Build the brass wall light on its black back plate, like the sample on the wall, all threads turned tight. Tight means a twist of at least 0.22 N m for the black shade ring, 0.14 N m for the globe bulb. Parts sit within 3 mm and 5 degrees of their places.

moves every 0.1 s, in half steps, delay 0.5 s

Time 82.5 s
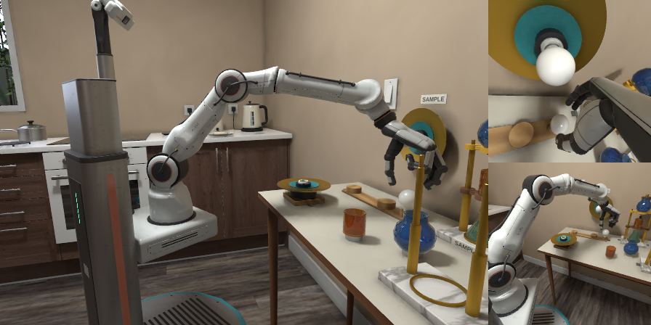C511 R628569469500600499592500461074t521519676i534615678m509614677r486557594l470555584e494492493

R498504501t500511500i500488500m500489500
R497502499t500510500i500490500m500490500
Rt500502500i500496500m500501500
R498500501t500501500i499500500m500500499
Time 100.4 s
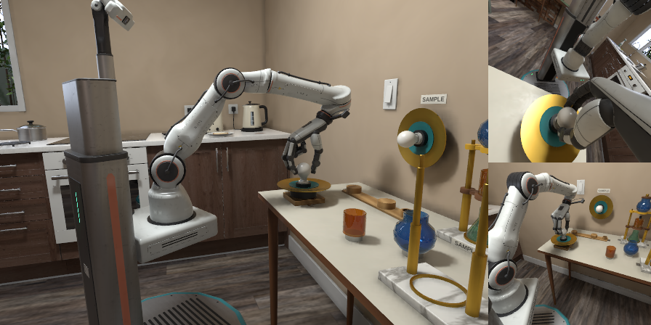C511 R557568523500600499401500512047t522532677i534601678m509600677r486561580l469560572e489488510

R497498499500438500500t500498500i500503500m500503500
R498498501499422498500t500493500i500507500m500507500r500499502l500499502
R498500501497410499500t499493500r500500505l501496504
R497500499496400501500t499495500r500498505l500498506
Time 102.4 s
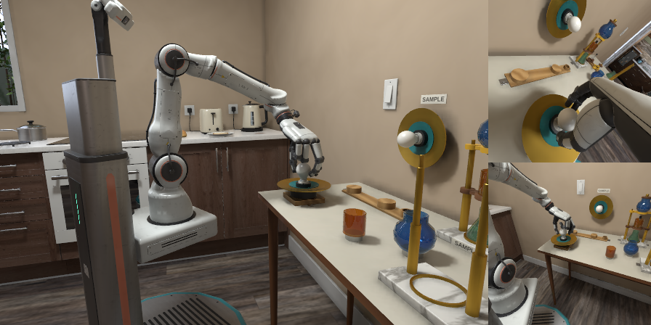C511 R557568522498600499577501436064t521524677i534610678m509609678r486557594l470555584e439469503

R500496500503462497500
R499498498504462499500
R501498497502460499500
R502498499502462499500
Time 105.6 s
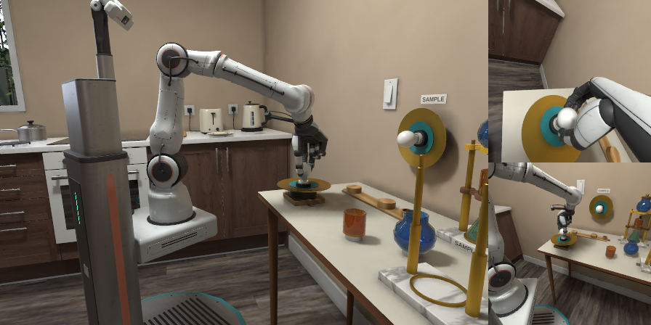C511 R557568522499600500561501579047t521531676i534600677m509600677r486558582l469558574e444470500

R501500502497544499500
R501500502499542498500
R501498502499540498500
R501500502497540499500
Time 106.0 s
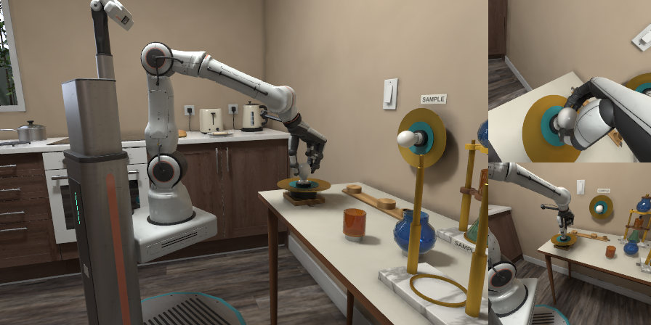C511 R557568522499600500587501549047t521532676i533600678m509600677r486560580l469559572e433469501

R501500502497540499500
R503498501500540500500
R503498501500538500500
R503500501497544499500
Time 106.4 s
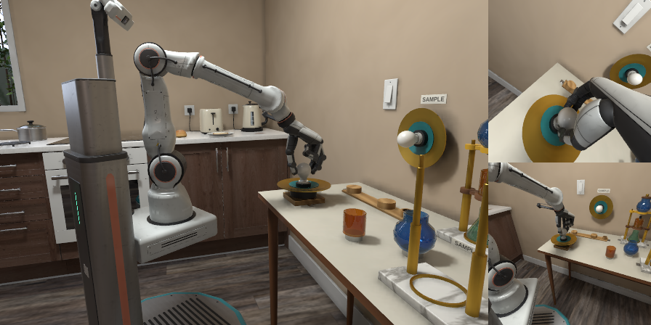C511 R557568522499600500598501520047t522532676i533600678m509600677r486561579l469560572e428469500

R503500501497550499500
R503498501498554501500
R504498499498556501500
R504498499497570499500
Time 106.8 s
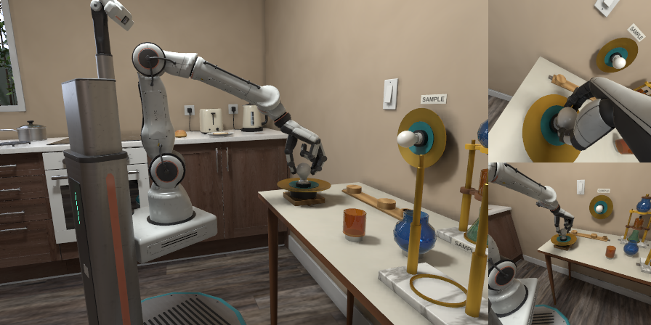C511 R557568522499600500600501491047t522532676i533601678m509600677r486561579l469560572e428470499

R502498499497588499500
R504498499500598500500
R504498499500604500500
R504498499498606501500
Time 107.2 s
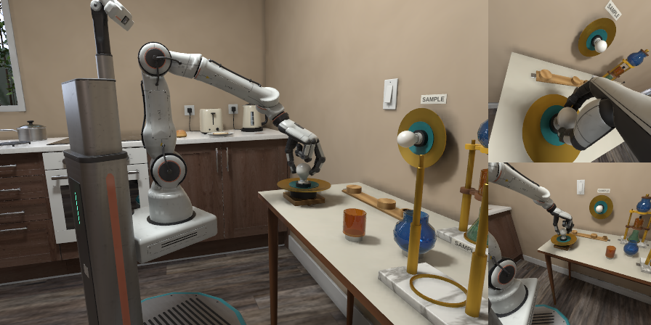C511 R557568522499600500589501454047t523532676i533600678m509600677r486561579l469560572e433469500

R504498499499608503500
R501498497499610503500
R501498497498608501500
R501498497500610500500
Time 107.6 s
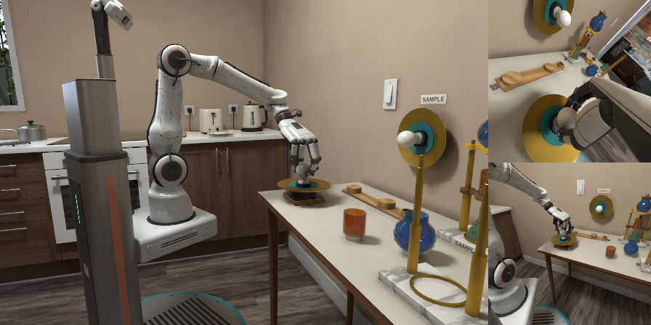C511 R556568522501600501537500407047t523532676i533600678m509600677r486561579l469560572e450471508

R501498497501612502500
R499498498501610502500
R499498498502612499500
R499498498502608499500i499494499
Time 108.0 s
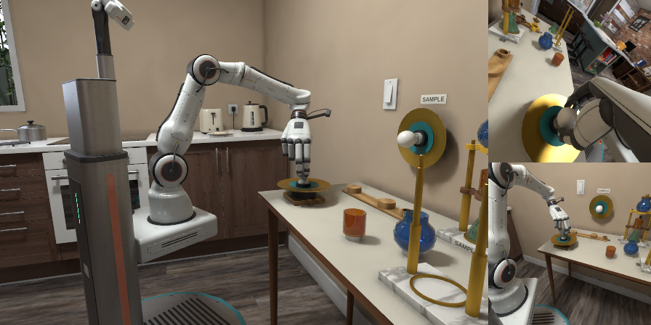C511 R557568523500600499458499409047t522532676i533601678m509601677r486561579l469560572e472479517

R497496499502598499500
R497496499502590499500t501511498i499495499m500496499
R497496499502580499500t500504500i500498500m500499500
R496496499502562499500t500499500i500501500m500501500
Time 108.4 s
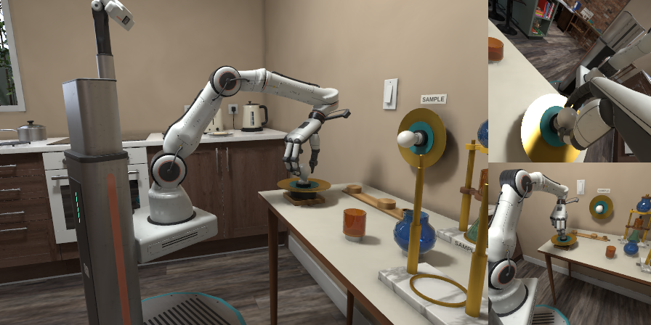C511 R557568523500600499405500470047t523533676i533601678m509601677r486561579l469560572e487488514

R496496499501524497500t500499500i500502500m500502500
R497496499501482497500t500499500i500502500m500502500
R498498501502446499500t500499500i500503500m500503500
R498500501500424500500t500496500i500505500m500505500r500499501l500499501
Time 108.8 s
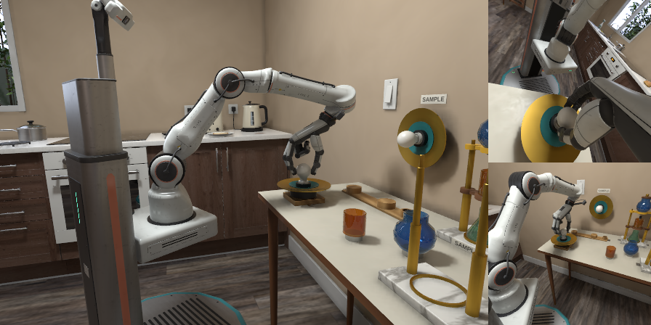C511 R557569523499600499407500536048t523532676i533601678m509601677r486561579l469560572e489488507

R498500501498412501500t499493500i500506500m500506500r500498506l501498505
R497500499498402501500t499494500r500498505l501498504
R499500498497398499500t499497500r500498509l501498507
R499498498496398499500r500500506l500500505
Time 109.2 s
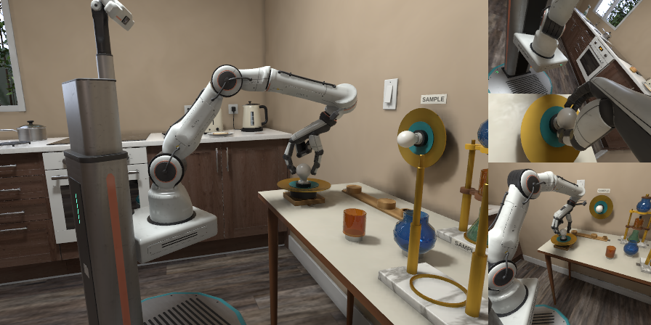C511 R557568522500600500404500530053t523529677i533603678m509603677r486561579l469560572e489488507

R497496499496396499500r500500505l500500504
R497496499496396501500r500500503l501500502
R499496496497398499500l501500502
R499498498497398499500r500499502l501500502
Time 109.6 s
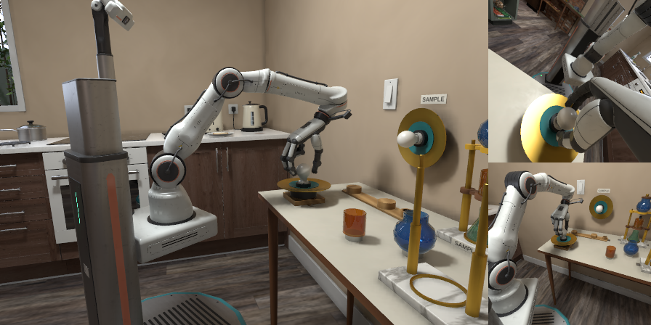C511 R557569523500600501408501460065t522523677i533609678m509609677r486558586l469557577e486487515

R497496499499398498500r500499502l500499502
R500496500499398498500
R499496498499396498500
R500498500499398498500l501500501
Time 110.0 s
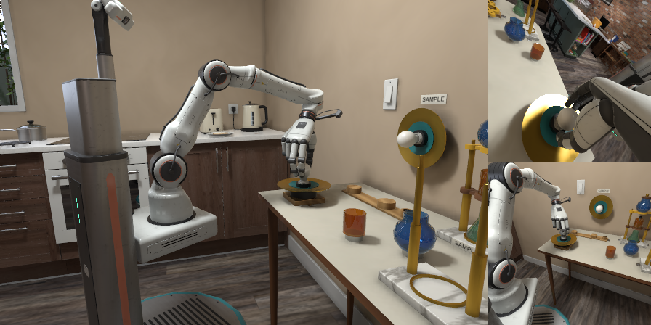C511 R557568522499600500463500407065t522523677i533609678m509609677r486558592l469557582e472479517

R498498501501400497500
R498496501503402497500
R498496501503414497500
R497496499503432495500
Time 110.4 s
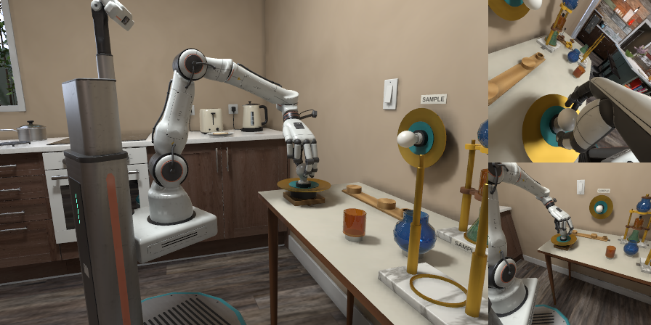C511 R557568522498600499539500408065t522523677i533609678m509609677r486557593l469556584e452471509

R499498498501448496500
R500498500501454497500
R500498500502456499500
R500498500504458499500
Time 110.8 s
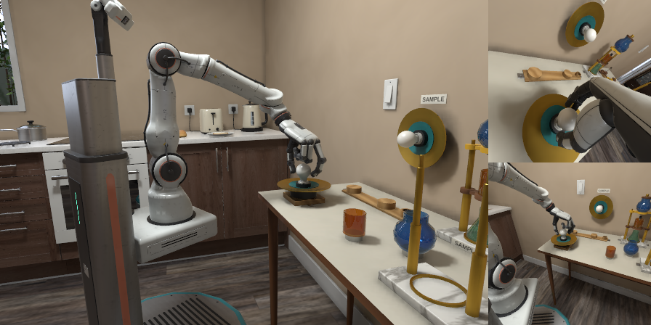C511 R557569523498600499590502457065t522523677i533609678m509609677r486557594l470556585e434469501

R500498500504460499500
R499496498502462499500
R500496500502464499500
R500498500502464499500
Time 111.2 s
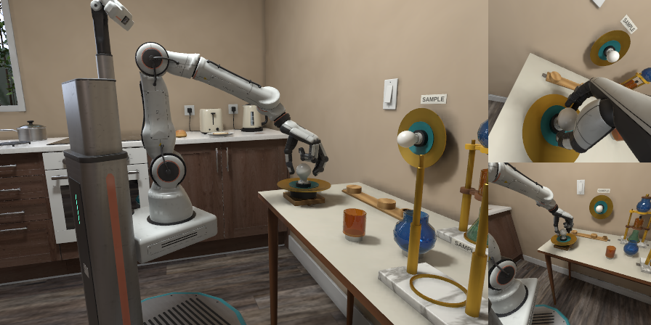C511 R557568523499600498600501492065t522523677i533609678m509609677r486557594l470556585e429469499

R500500500502462499500
R500500500502458499500
R500498500503456501500
R500498500503456501500
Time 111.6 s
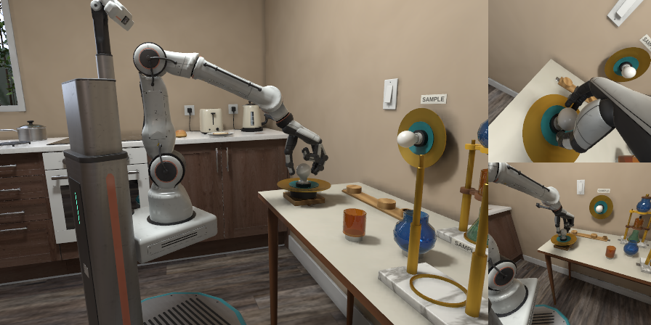C511 R557568523499600499598501522065t522523677i533609678m509609677r486557594l470556585e429469500

R500500500502456499500
R499500498502448499500
R499498498503436501500
R499500498501428502500
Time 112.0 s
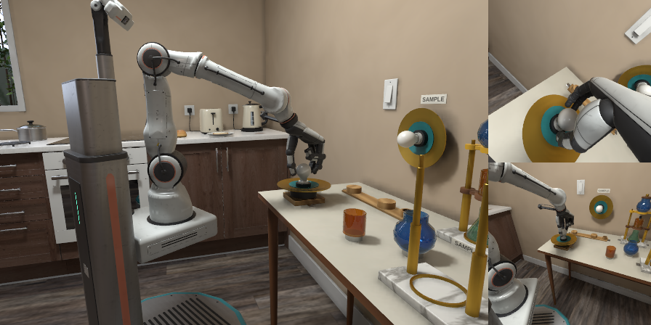C511 R557568523500600498586501551065t522523677i533609678m509609677r486557594l470556585e433469501

R500500500501422502500
R500500500501414504500
R499500498499412504500
R499502498499418504500t499501500i500499500
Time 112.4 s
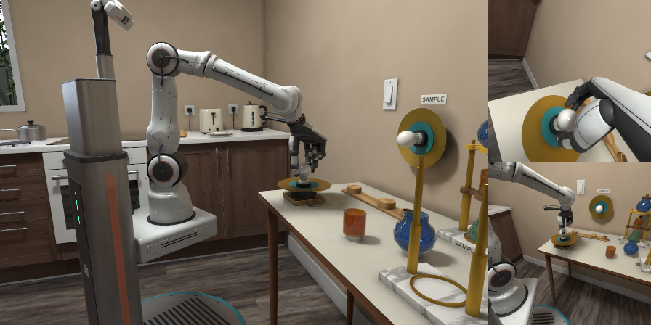C511 R557568523501600499559500581065t522523677i533609678m509609677r486557594l470556585e444470500

R499500498499436504500t499507500i500493500m500494501
R499502498499454504500t500512500i500488500m500489501
R497500499499472504500t500512500i500489500m500489500
R498500501499486504500t500502499i500500499m500501499l500500499
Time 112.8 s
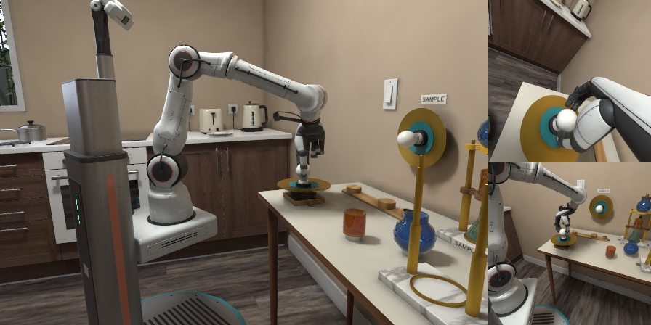C511 R557568523502600499499501600065t522523677i533609678m509609677r486557594l470556585e462474499

R498500501499492503500t500506499i500500499m500502499r500500497l500500497
Rt501512497i499497498m500499498r500500496l501500496
Rt501513497i499495499m500496498r500500496l501501496
Rt501515497i499493499m500494499r500500496l501501496
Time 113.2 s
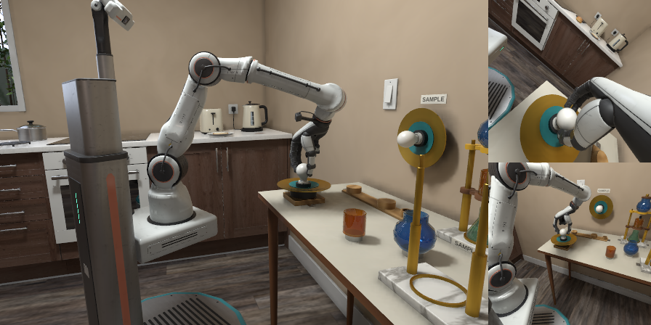C511 R557568523501600500463500593049t521530677i534601679m509600678r486557594l470556585e473478499

R497498503500502500500i500492499r500500496l501501497
R497498503500520500500t501517497i500491499m499494499r500501496l500501497
R496498501500546500500t501518497i499492499r500501496l500501497
R496498501500572500500r500501496l500501497
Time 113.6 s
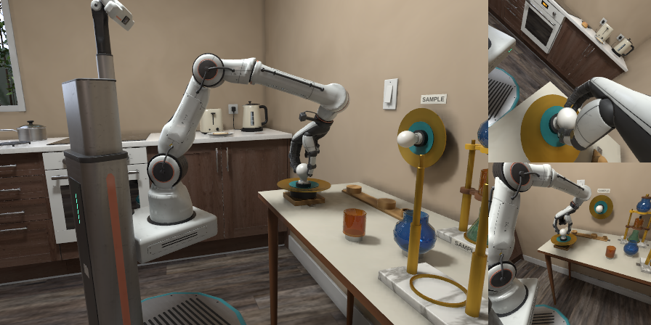C511 R557568522500600500459500591048t522531676i533601677m509601677r486557590l470556581e475479499

R496498501499590498500r499501496l500501497
R497498503499596498500l500501497
R497498503501590496500r499502498
R499498503501584496500
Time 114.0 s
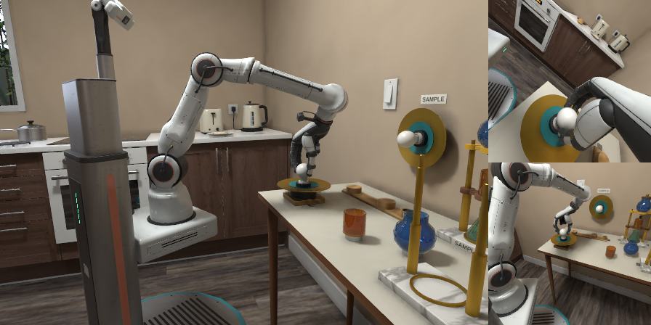C511 R557568522499600500475500597047t521531676i534600678m508599677r486558585l470558577e471477499

R499498503499572496500
R499500503499562496500t503519496r500502499
R499500503499556496500
R499500503499552498500
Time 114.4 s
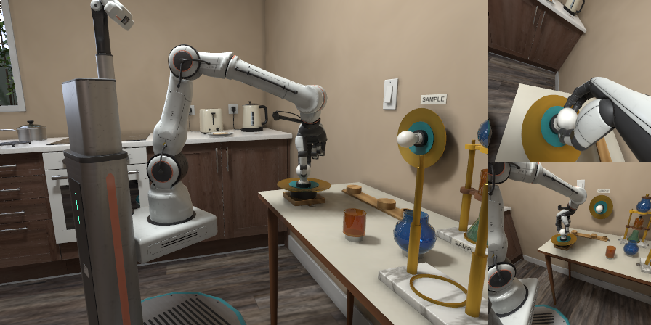C511 R557568522498600499540501592047t520531676i533599678m508599677r486559581l469559573e452471499

R499500503499546498500
R499500503499542498500
R499500503499540498500
R501500502497538499500
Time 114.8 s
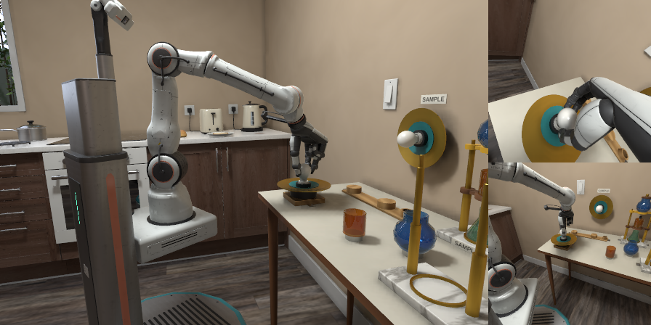C511 R557568522499600499579501562047t520531676i533599678m508599677r486561580l469559573e437469501

R501500502497538499500t505518497m501495499
R501500502499540498500
R501500502499540498500
R501500502498538501500
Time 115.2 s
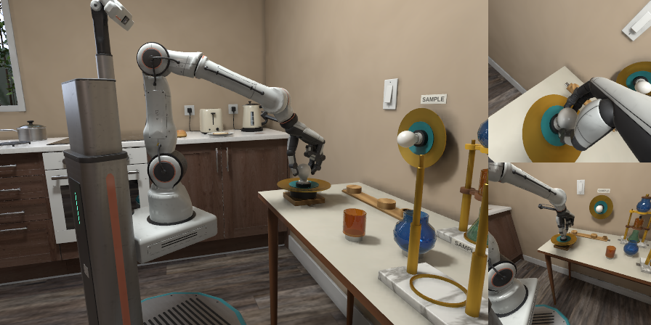C511 R557568522499600500594501533047t519531676i533600678m508599677r486561580l469559573e430469501

R501500502498538501500
R503500501499540498500
R503500501499542498500
R503500501498554501500
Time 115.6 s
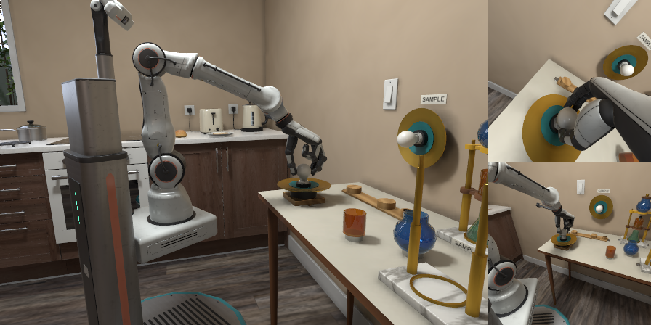C511 R557568522500600500600500505047t520532676i533600678m509600677r486561580l469559573e428470500

R503500501498564501500
R503500501497570499500
R503500501497582499500
R504500501498596501500
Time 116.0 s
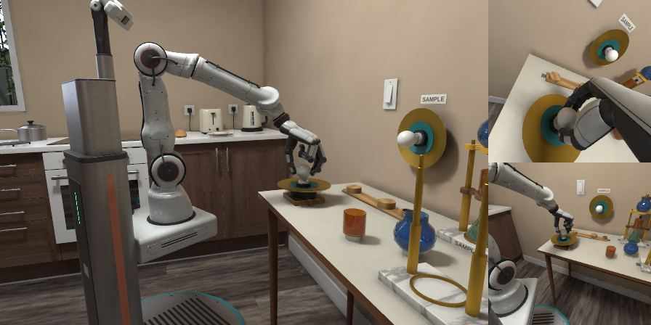C511 R557568522500600500597500475047t521532676i534600678m509600677r486561580l469559573e429469499

R504500501498604501500
R504500499498608501500
R502500499498606501500
R502500499500606500500
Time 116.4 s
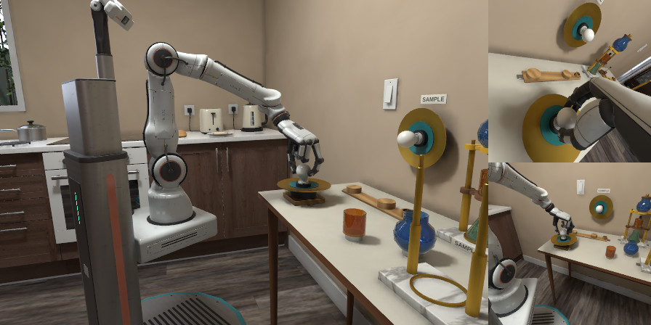C511 R556568522500600500571500430047t522532676i534600678m509600677r486561580l469559573e440469503

R502500499501606502500
R501500497501606502500
R501500497501598502500
R501500497501592502500
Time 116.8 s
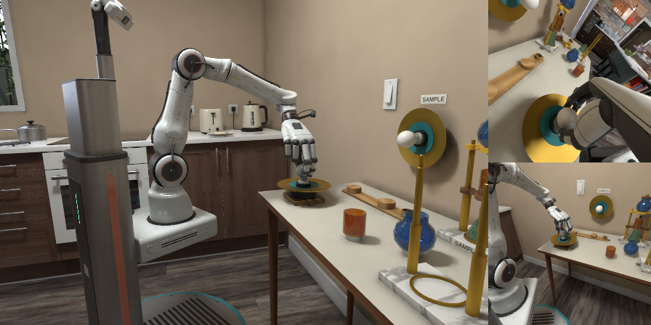C511 R556569523500600500500500400047t521532676i534600678m509600677r486561580l469559573e461474514

R499498498500582500500i498491498
R499498498500568500500
R497498499502554499500t508516497m499493498
R497498499502544499500
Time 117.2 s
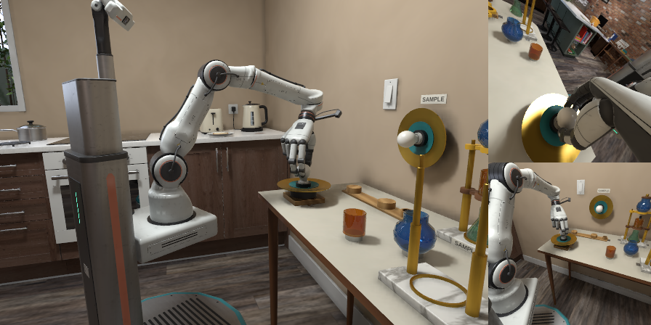C511 R557569523500600499430500428047t520532676i534601678m509600677r486561580l469559573e480483517

R499496496500534500500t510516497i498490498
R500496494500526500500
R498496494502516499500t512516497
R498496494
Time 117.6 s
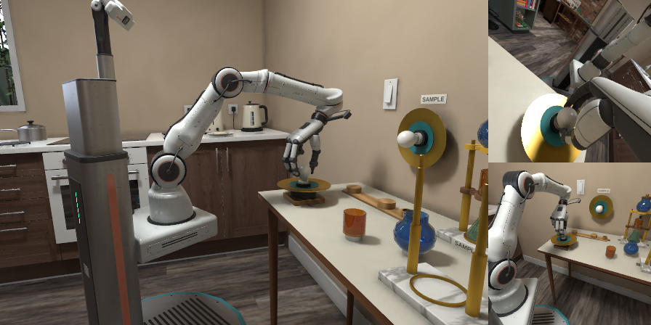C511 R557569523500600499404500472046t517533676i534601678m509600677r486561580l469559573e488488514

hold
hold
R499496496497514499500
R499496496497528499500
